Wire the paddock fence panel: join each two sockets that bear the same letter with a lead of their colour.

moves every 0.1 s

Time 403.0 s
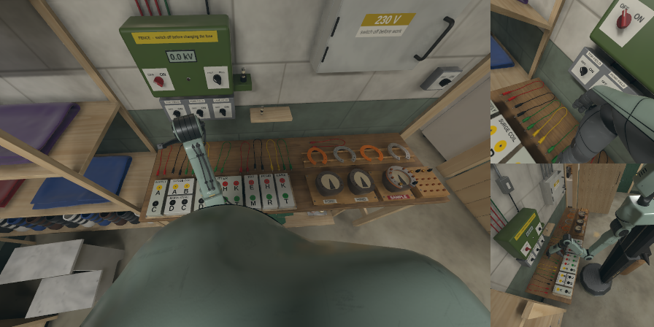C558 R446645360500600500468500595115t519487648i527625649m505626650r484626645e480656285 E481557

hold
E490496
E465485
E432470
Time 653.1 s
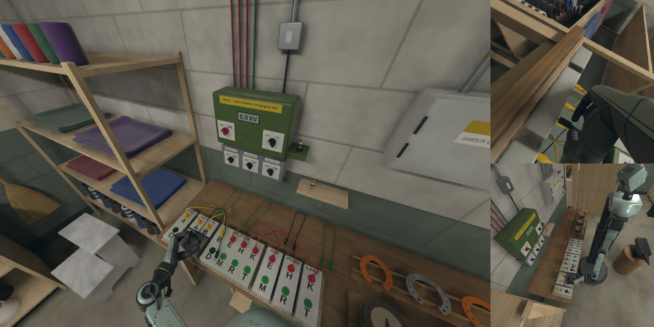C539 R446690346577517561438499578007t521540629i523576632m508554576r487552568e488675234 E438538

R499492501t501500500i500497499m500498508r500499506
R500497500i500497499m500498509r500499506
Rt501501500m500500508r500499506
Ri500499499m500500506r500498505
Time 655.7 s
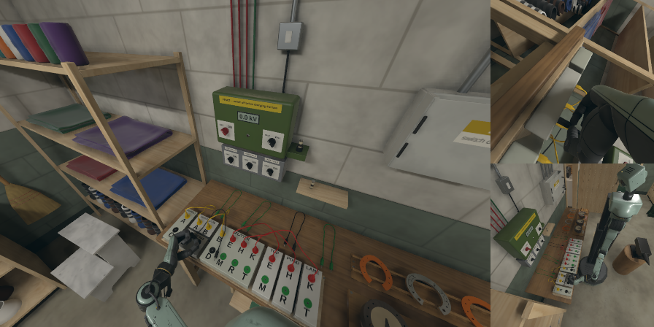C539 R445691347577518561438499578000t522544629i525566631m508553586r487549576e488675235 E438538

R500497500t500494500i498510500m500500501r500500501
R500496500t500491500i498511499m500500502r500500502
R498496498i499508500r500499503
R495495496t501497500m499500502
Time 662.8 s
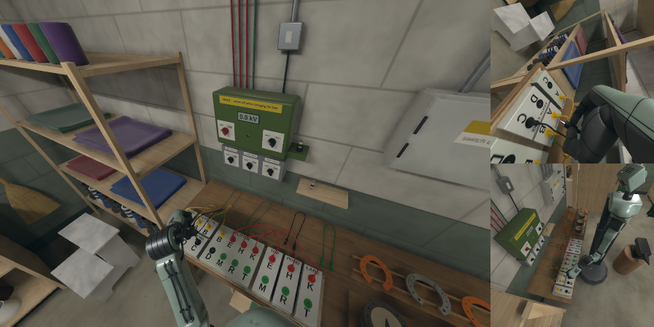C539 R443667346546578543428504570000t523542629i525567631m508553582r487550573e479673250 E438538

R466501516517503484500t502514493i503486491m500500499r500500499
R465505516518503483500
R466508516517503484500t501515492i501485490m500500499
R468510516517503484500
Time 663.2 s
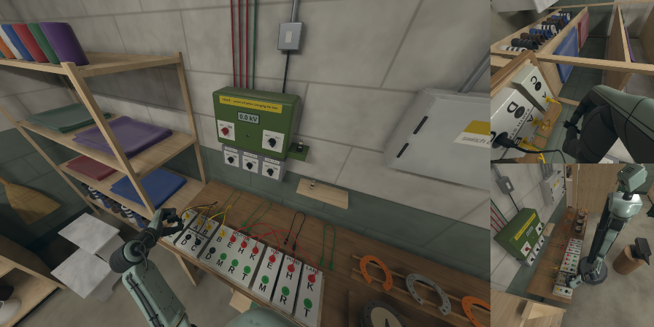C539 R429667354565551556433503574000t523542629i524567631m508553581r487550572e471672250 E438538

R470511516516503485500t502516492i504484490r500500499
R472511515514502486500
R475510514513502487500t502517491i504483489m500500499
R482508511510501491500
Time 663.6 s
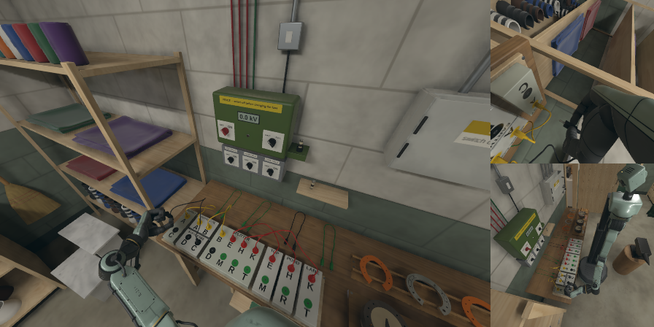C539 R416669360576522561437500578000t523542629i524567631m508553581r487550572e461668253 E438538

R489505507506500494500t502518490i504482488
R495502503
Rt502519489i504481487m500500499r500501499
hold
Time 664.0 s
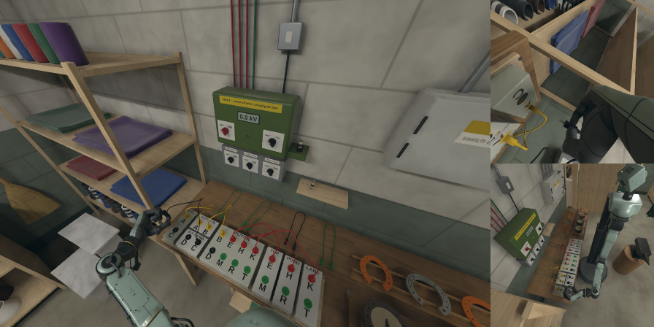C539 R413670362577514562437499578000t523542629i525567631m508553580r487550571e458667255 E438538

R501501500t502520488i504480486
hold
Rt502521488i504479485m500500499r500500499
R501500500501500500500
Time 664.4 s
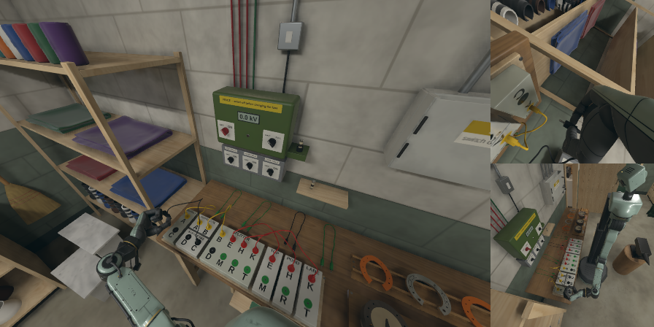C539 R413671362577514562437499578000t523542629i525567631m508553579r487551570e459667255 E438538

Rt503522487i505478484
R500500500
Rt503523486m500501499r500500499
Rt503524486i505477483
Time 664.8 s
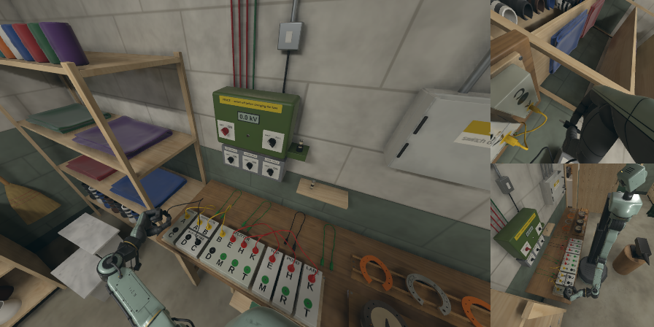C539 R413671362577514562437498578000t523542629i524567631m508553578r487551569e459667255 E438538

hold
R500504500t503525485i506476482m500500499
R500510500499500500500
R500520500
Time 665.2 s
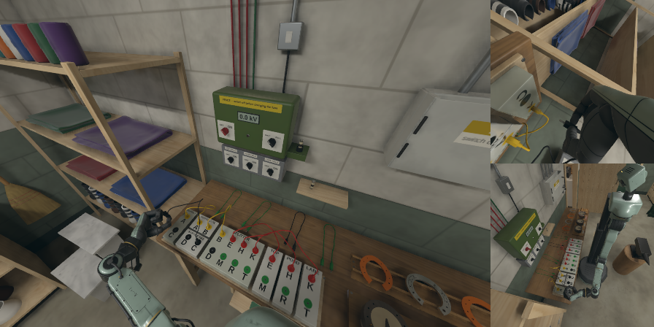C539 R413673362577514562437499578000t523542629i524567631m508554577r487551569e459667255 E438538

R499532500498500500500t503526484i506475481r499501499
R499536500498500500500
R499534500498500500500t503527483i506474480m500500499
R500527500
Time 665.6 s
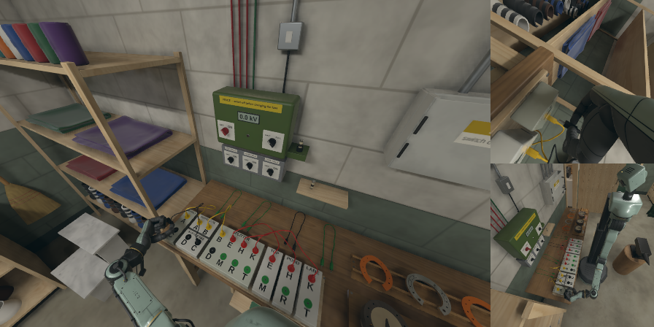C539 R413687362577515562438501578000t523542629i525567632m508554577r486552568e458667255 E438538

R500518500
R500511500
R500506500
hold
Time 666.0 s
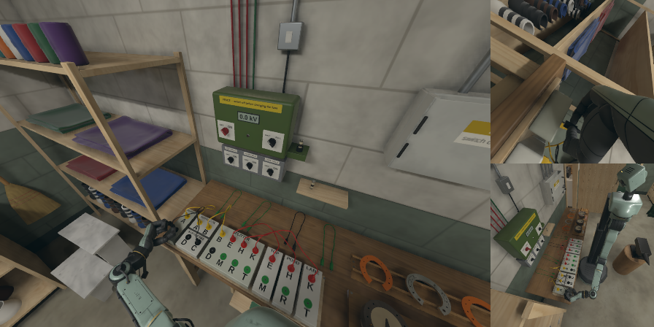C539 R413693363577516562438501578000t523542629i525567632m508554576r486552568e458667255 E438538

R500501500
hold
hold
R500502500
R500504500
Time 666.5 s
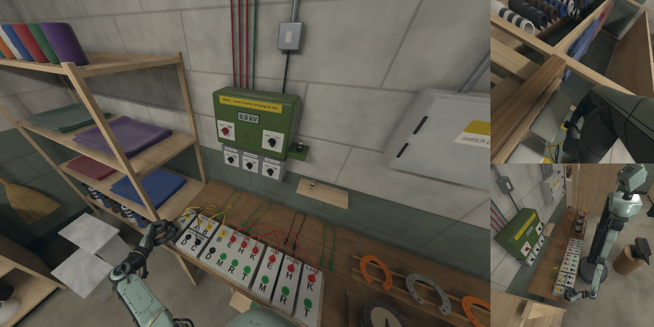C539 R413694363577516562437501578000t523542629i525567632m508554576r486552568e458667255 E438538

R500505500
R500504500
R500503500
hold
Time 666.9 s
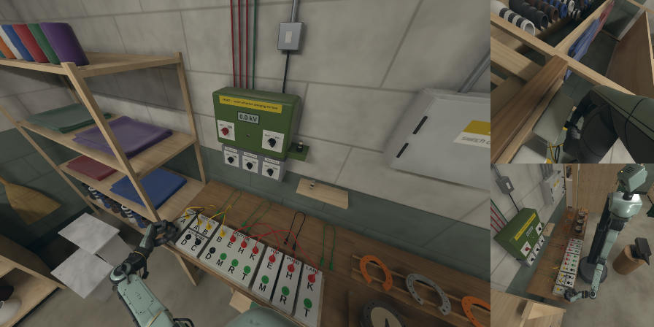C539 R413694363577516562437501578000t523542629i525567632m508554576r486552568e457667256 E438538

hold
R500502500t503520488i505479485
R500501500t501507497i502492496
Rt500499500i501500500
Ri500501500
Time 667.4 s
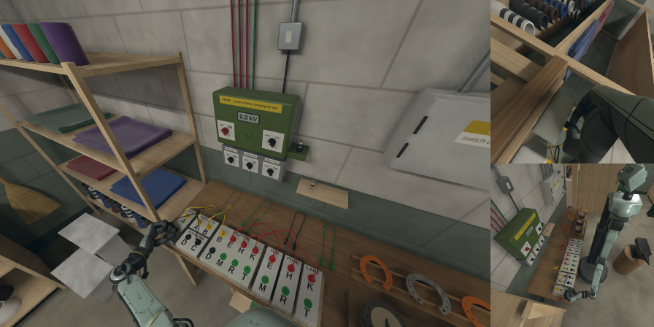C539 R413694363577516562437501578000t523542629i525567632m508554576r486552568e458667256 E438538

Rt500499500i499501500
R500499500t500499500i499502500
R500494500500500501500t500497500i499503500
R501489499500500502500t500495500i499504500
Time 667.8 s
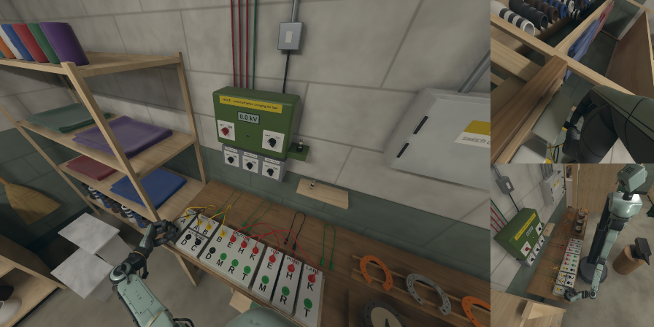C539 R413694362577517562437501578003t523540629i524569632m508554576r486552568e458667255 E438538

R501487499t500497500i500504500m500499503r500499502
R501487500t500501500i500503499m500499507r500498506
R500492500i500501499m500498509r500499506
R500497500t500503500m500499508r500499507
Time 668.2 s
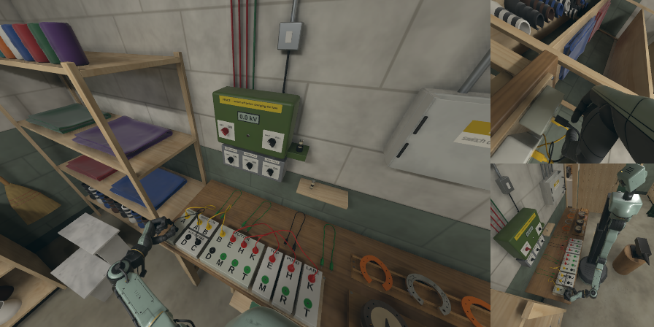C539 R413689362577518562437500578005t523539629i524573631m508552583r486550573e459667255 E438538

Rm500500506r501499506
Rm500500503
Ri500498500m500501503r500499503
R500501500t500504500i501494500
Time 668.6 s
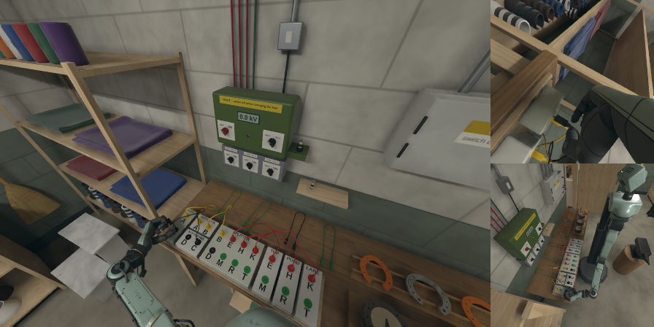C539 R413689362577517562437500578003t523540629i524573631m508552588r487549579e459667255 E438538

R499502500
Rt500504500i501494500
R500502500t500504500i501494500
R501504500
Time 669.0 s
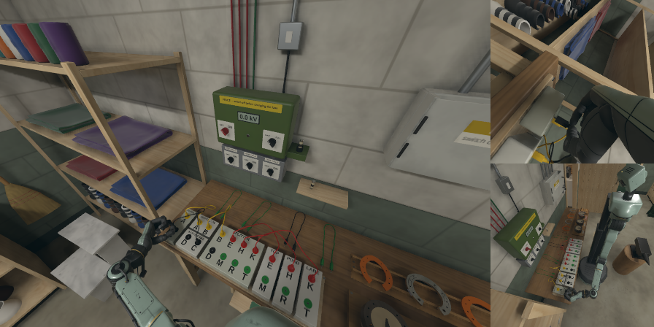C539 R413690362577517562437500578000t523545629i525565631m508552590r486548580e459667255 E438538

R501507500t500504499
R500509500t501505497i501494496m500500499r500500499
R500513500t502515491i503484489m500500497r500500497
R501515500t504524483i505476481m500500496r500500496
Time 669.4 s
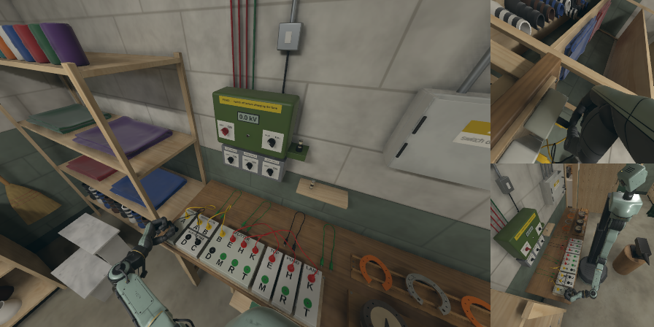C539 R412691363577517562438499578000t522545629i525565632m508553588r486548579e458667256 E438538

R501515500t505527481i506474479m500500496
Rt506528481i507473479m500500496r500500497
Rm500500496r500500497
Rm500500496r500500497
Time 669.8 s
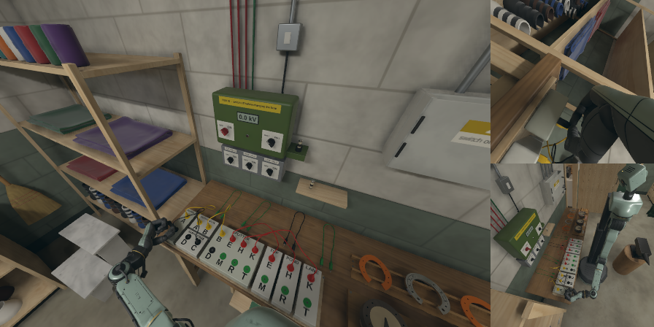C538 R412692363577517562437499578000t521546629i525565632m508553583r486548574e457667256 E438538

R502515501i507473478m500500496r500501497
Rt504522486i505478484m500500498
R502514501t501508496i501492496m500500501r500500501
R502513501t500499500i500500501m500500503
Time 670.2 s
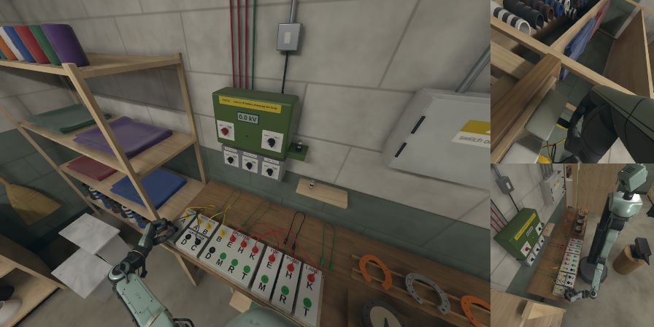C538 R412691363577517562437499578000t521546629i525565632m508553580r486549572e457667256 E438538

R502510501i500501500m500500502
R502506501t500498500
R502503501i500502500
R501499501t500496500i499504500
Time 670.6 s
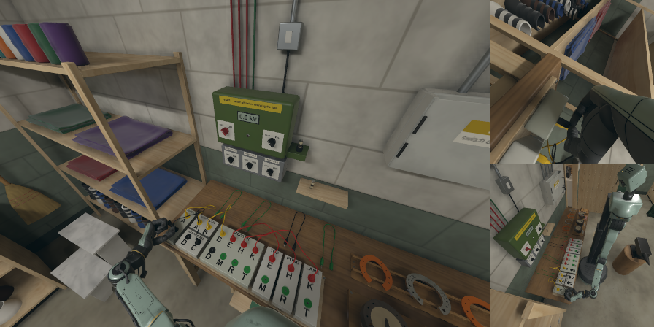C539 R413691362577518562437500578000t521544630i525565632m508553582r486549573e458667255 E438538

R501497500t501494500i499510500m500500502r500500502
R501495500t501492499i499512499m500499504r500500504
R499496499t500492499i499509499m500500506r500500505
R496496497t500496499i499504499
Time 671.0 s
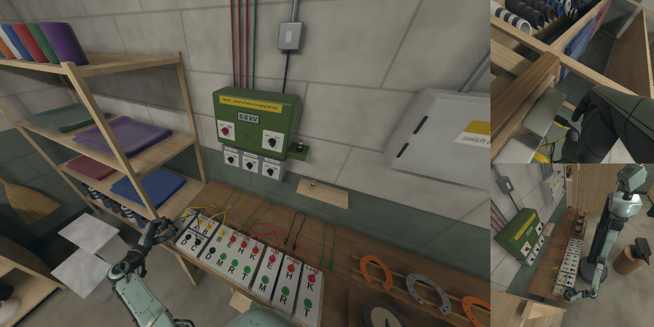C539 R413690362577517562437500578010t522536629i523577631m508552586r486549577e458667255 E438538

R492492494t500499500r500500502
R490487492i500499500m500500502
R489478492r500500501
R490470494499500502500
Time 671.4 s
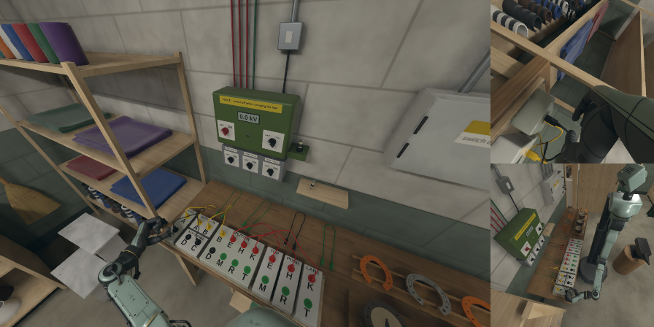C539 R409684359577517562437500578011t522535629i523578631m508552589r486549579e457667254 E438538

R497468504496501508500
R505471517493502514500
R514478531489503520500
R520487540486503525500
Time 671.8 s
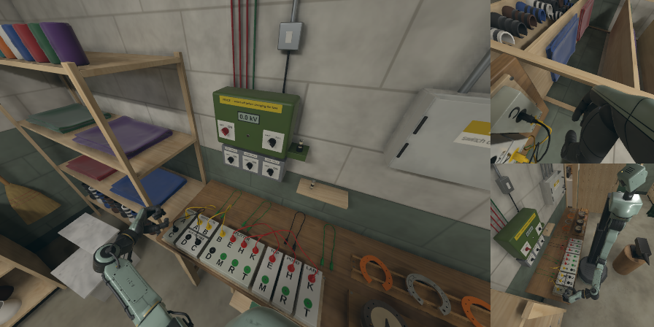C539 R410672366572539557440496580011t522535629i523578631m508552590r486549580e455665259 E438538

R523492543486503528500
R524495542486503528500
R524496542486503528500
R524497542486503527500
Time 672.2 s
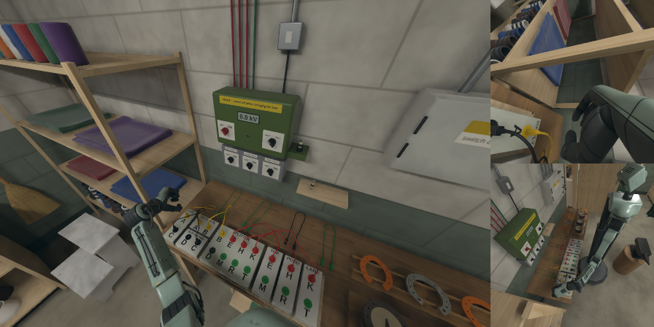C539 R420671384550577540447490584011t522535629i523578631m508552590r486549580e459660274 E438538

R524497542486503527500
R525498543486503528500
R525499543486503528500
R523499538488503524500
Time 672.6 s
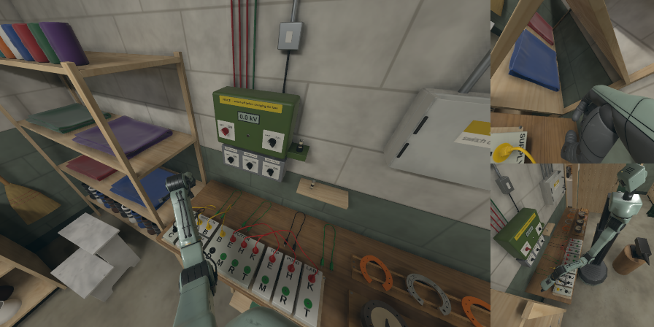C539 R429671402514597519456490589011t522535629i523578631m508552590r486549580e467652293 E438538

R516499526492502517500
R509501514496501510500
R503501505498500504500
R500500501500500501500
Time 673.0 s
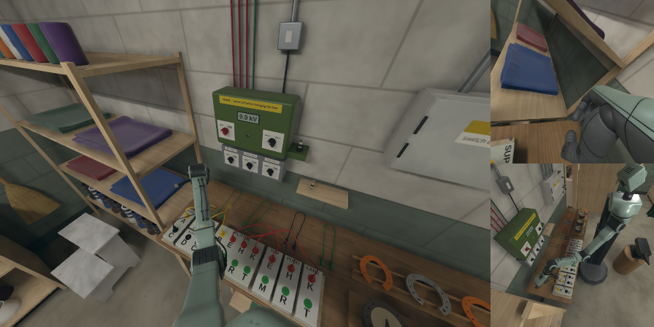C539 R433671410497600510459490591011t522535629i523578631m508552590r486549580e473646301 E438538

hold
hold
B498500500
B490500501
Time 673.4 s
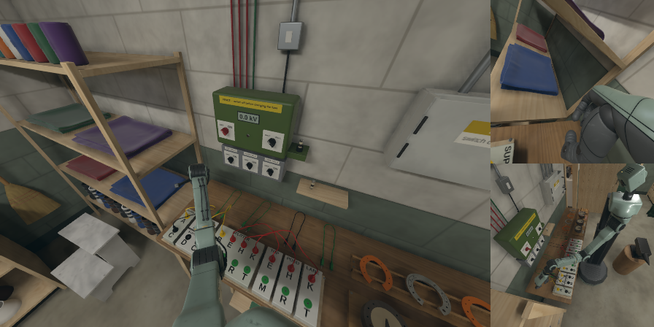C539 R433671410497599510459490591011t522535629i523578631m508552590r486549580e473646301 E438538

R500500499 B478500502
B466500504
B456500505
B450500506
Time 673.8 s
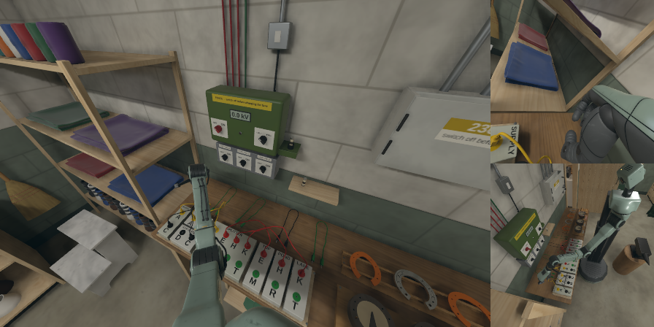C539 R433671410498599510459490591011t522535629i523578631m508552590r486549580e473647300 E438538

B448500506
B450500506
B455500505
B464500505
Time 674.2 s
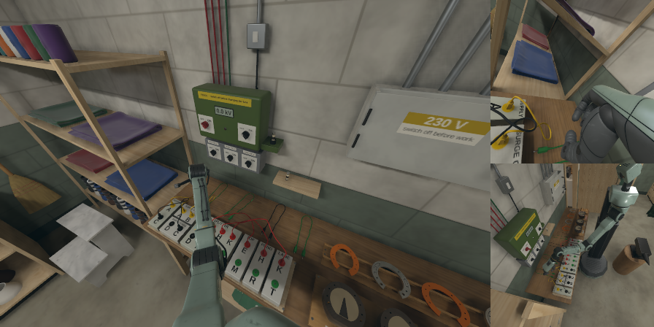C539 R433671410497599510459489591011t522535629i523578631m508552590r486549580e472647301 E438538

B474500503
B487500502
hold
hold
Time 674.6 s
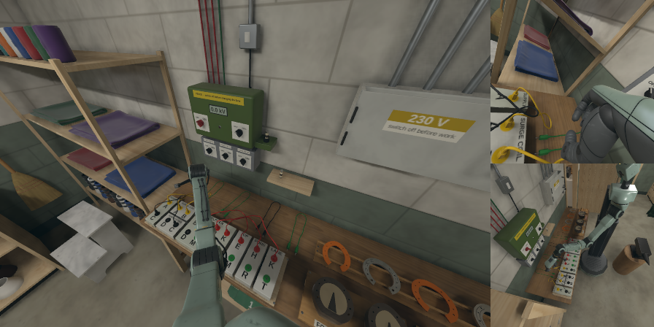C539 R433671410497599510459489591011t522535629i523578631m508552590r486549580e472647301 E438538

hold
hold
R502499499 B500500500
R501505500
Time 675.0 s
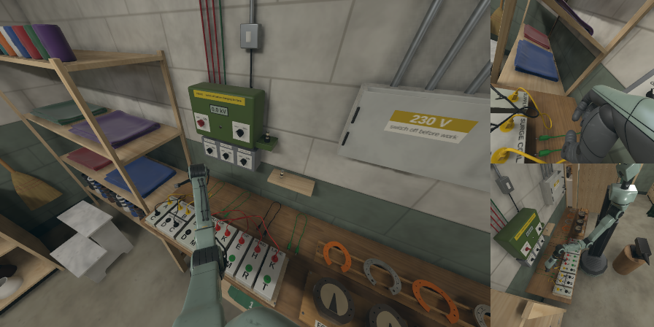C539 R433671410497599510459489591011t522535629i523578631m508552590r486549580e472647301 E438538

R501513502
R504523504500501500500
R507531505
R509539505500501500500
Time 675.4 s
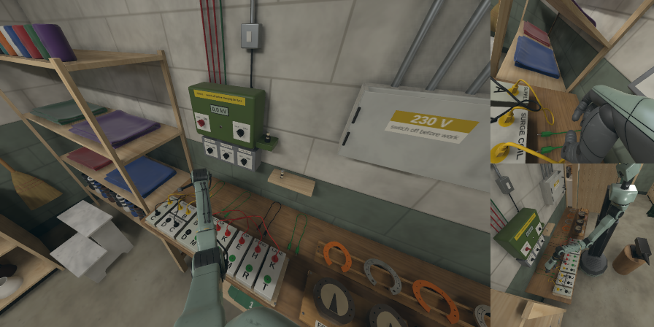C539 R435681411497599510460490591011t522535629i523578631m508552590r486549580e474648299 E438538

R510542506500502500500
R509540506
R507535505501501500500
R505525503
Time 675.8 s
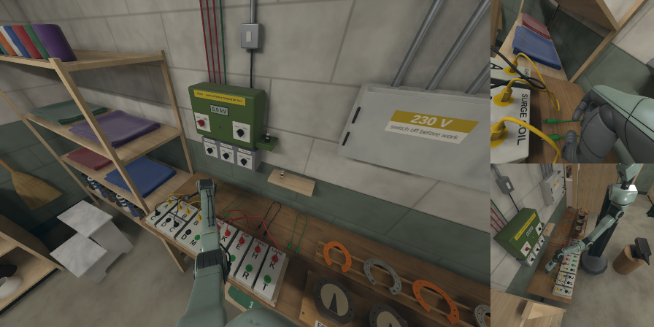C539 R439698414498600510462490592011t522535629i523578631m508552590r486549580e476649299 E438538

R504514502501501501500
R502506501
hold
hold
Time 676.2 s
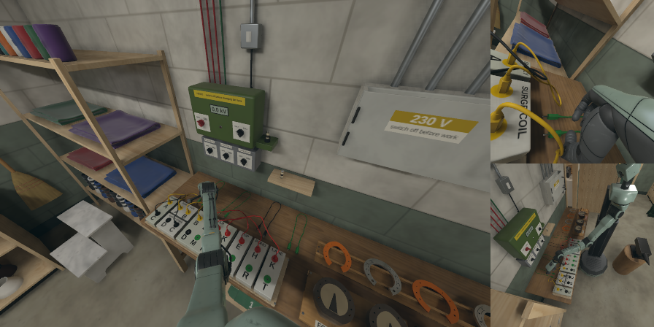C539 R440702415497599510463489592011t522535629i523578631m508552590r486549580e476649299 E438538

hold
R498505498500498499500i500499500
R496511496500496499500t501504498i501496498m500500498r500500499
R494516494500495500500t500501499i500499499m499500500r501500500
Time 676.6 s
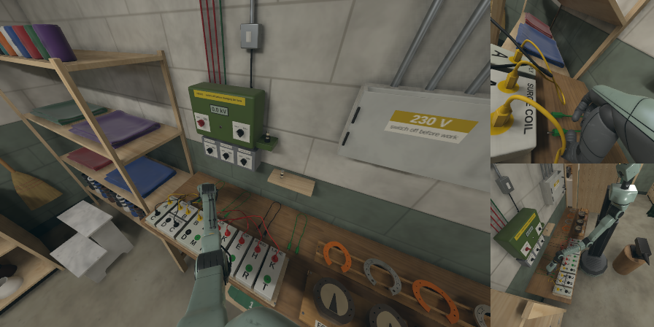C539 R439705414497599510459490591008t522536628i524575630m508552589r486549579e476649299 E438538

R494518494500494500500t500501500
R496517496i500502501m500500501r500500501
R499513499t500500501i500501501
R500509500
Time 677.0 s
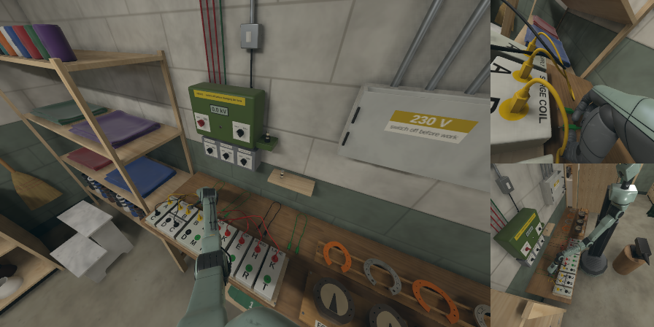C539 R437712412497599510455490589010t522536629i524577630m508552589r486549580e476650298 E438538

R500506500
R500504500
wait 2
R500503500
R500504500
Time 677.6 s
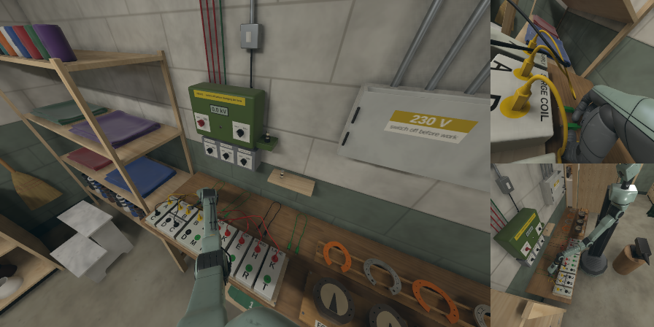C539 R437713412497599510455490589010t522535629i524577631m508552589r486549580e476649299 E438538

Rt499502500
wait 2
Rt500504500i500496500
Rt500505500i500495500
Ri500495500
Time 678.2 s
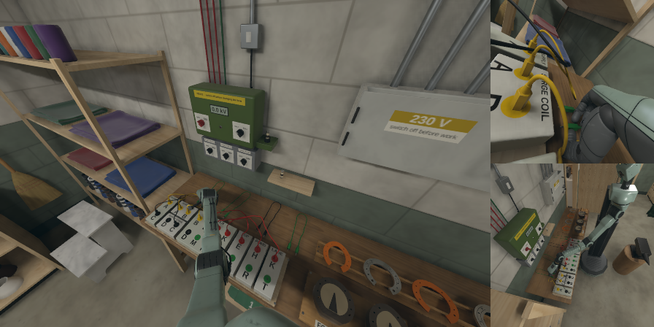C539 R437713412497600510455490589007t522537630i524573631m508552589r486549580e476649299 E438538

Rt500499499i501495500
Ri501495500
Ri501495500
Ri500495500
